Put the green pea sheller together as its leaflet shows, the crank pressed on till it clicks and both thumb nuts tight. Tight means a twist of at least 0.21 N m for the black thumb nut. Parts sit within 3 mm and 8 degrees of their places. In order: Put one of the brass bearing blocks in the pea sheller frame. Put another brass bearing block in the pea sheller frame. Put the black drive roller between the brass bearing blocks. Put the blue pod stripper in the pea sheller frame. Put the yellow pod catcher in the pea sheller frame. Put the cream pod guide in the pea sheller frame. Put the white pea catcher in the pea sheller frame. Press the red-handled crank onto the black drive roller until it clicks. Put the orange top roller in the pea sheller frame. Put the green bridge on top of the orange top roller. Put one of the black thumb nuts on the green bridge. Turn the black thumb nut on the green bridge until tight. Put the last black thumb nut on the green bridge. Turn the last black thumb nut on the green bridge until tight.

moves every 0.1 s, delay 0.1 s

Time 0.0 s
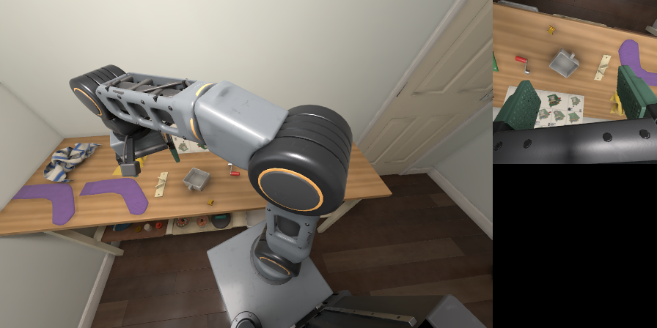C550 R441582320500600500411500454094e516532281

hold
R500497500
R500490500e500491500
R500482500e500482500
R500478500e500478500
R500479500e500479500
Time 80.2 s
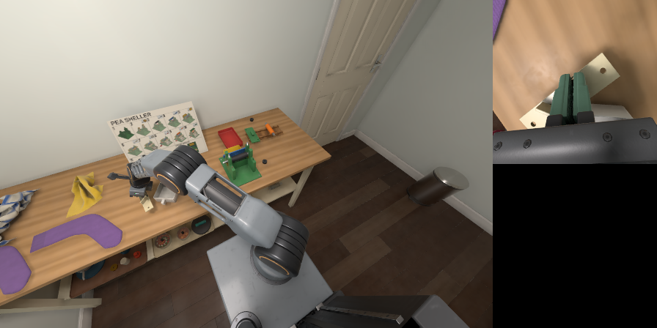C550 R379666345457590495481497598003e462575312

R553485513501483496500
R553484514500482496500
R553484514500482496500
R553485514500483497500
R554487514499482497500
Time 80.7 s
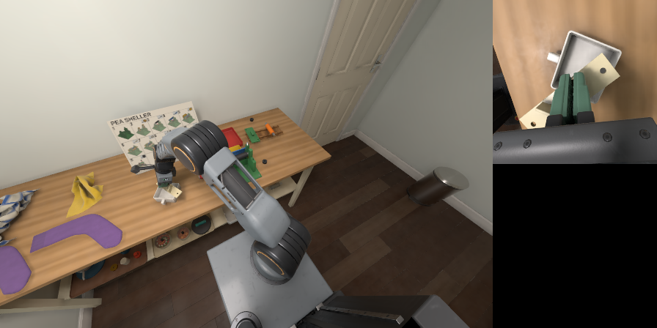C550 R407658352466592483451498587003e476561316

R554488514499482497500
R554490514499482498500
R554492514498482499500
R555494515498482499500
R556495515498482499500
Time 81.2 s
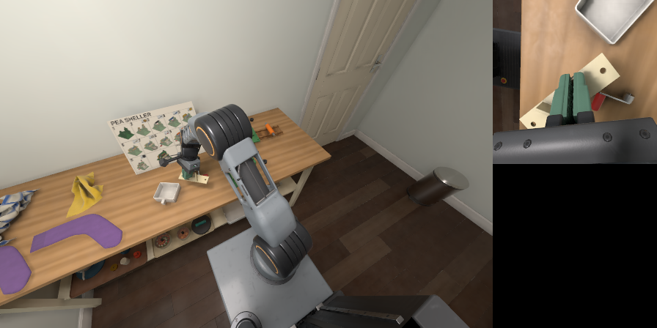C550 R436652359475593472426500567003e489554320

R555496514497482499500
R555497514496482500500
R555497515496482500500
R556496515496482501500
R556495515496482501500
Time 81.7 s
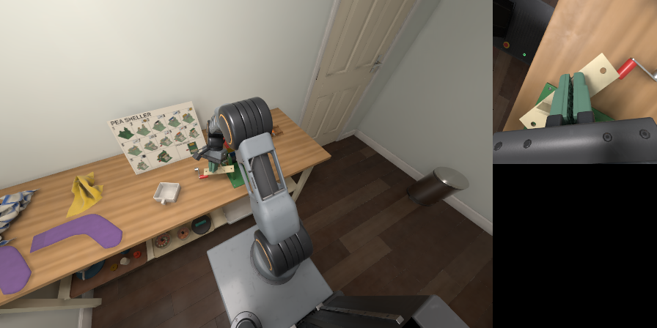C550 R466649366486591461408503539003e500552325

R554496514496483501500
R548497513496485502500
R540499513496487502500
R524505515497491501500
R509510518499495500500
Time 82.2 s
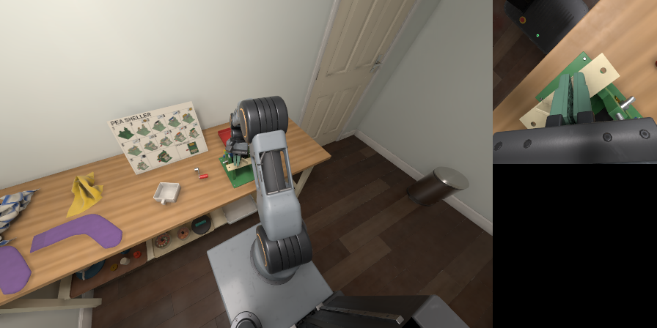C550 R492647373495587451401500511003e510554331

R500512517499497499500
R496509512
R497505506
R499502502
hold
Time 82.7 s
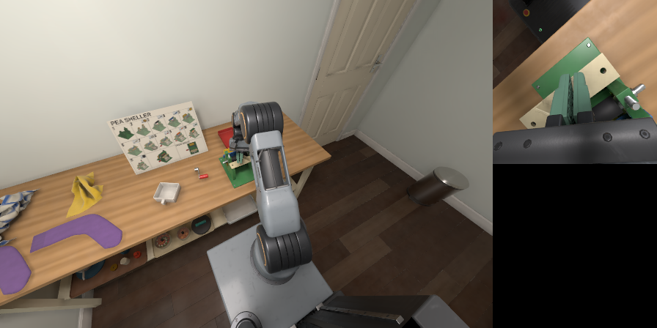C550 R493652379498586449400501506003e509561337

hold
R499500501
R499501502
R499502502500501501500
R499502502
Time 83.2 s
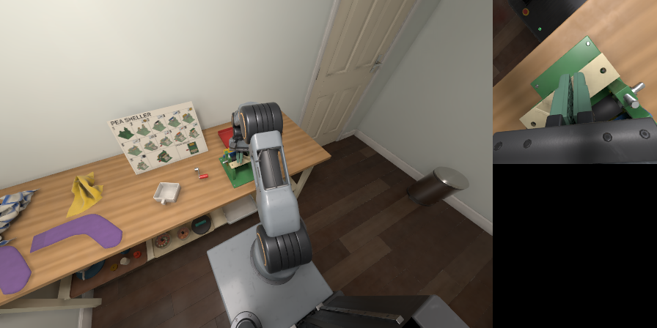C550 R493652380497586450400500506003e509562337

R499505501
R499509500
R500511500
R500510500
R500506500
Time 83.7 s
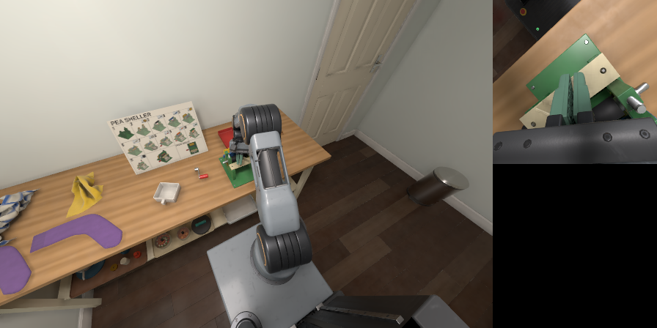C550 R493656381496586450400500507003e509564339

hold
hold
R500501500500500500510
R500501500500500500509
hold
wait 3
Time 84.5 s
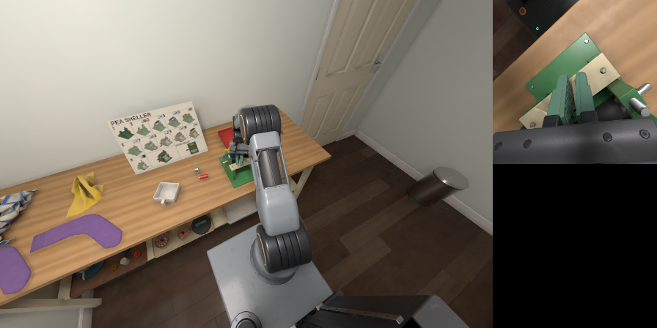C550 R493657381496586450400500507012e509565339

hold
hold
R500493500
R500485500
R499473499
R496466498500500500518
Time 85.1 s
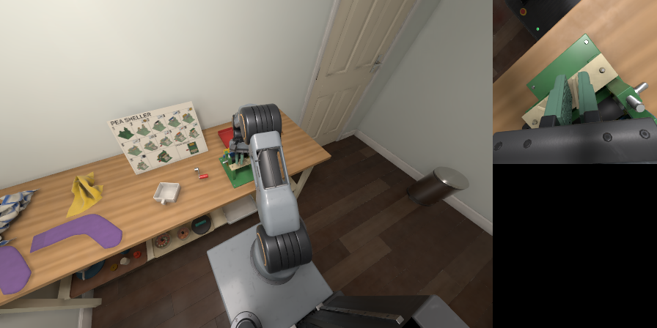C550 R493654381496586450400500507012e509563338

R485470492
R473480486
R461489480501500500500
R454495476502500500500
R449501473503500500500
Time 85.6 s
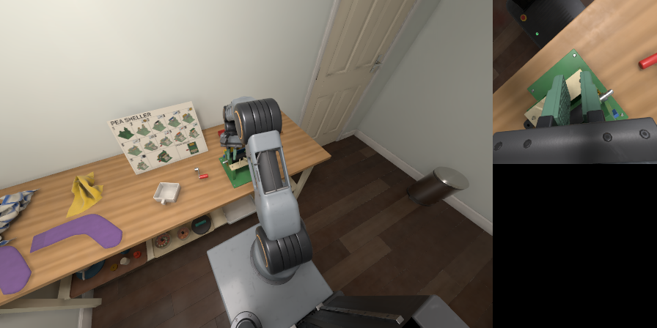C550 R482642375497587450400500507021e506556331

R449507474505500500500
R450513475507500500500
R453517476509500500500
R452520477510500500500
R452520477510500500500
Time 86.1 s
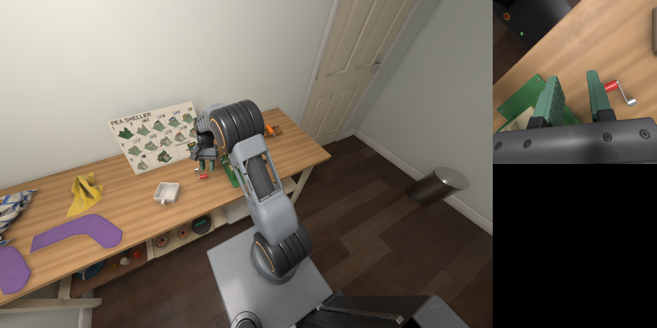C550 R455646362498592460400500506030e494553322

R452521476511500500500
R452520477511500500500
R452520477510500500500
R452520477510501500500
R452521477511500500500
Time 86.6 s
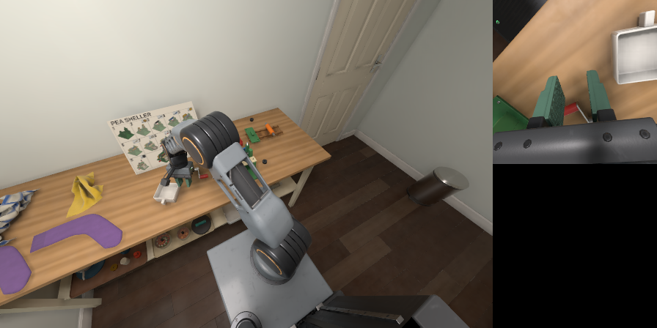C550 R429657349499598478400500506030e480557315

R453520477511500500500
R456518479510500500500
R461516482508500500500
R472512487506500500500
R483508492504500501500
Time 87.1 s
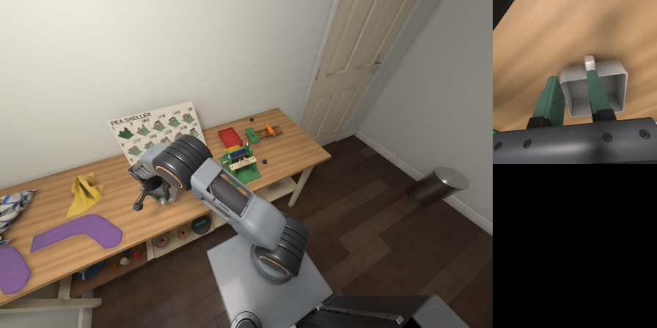C550 R405667338500600496400500506030e465567307

R492503497502500501500
hold
hold
hold
R501504501
R502509501
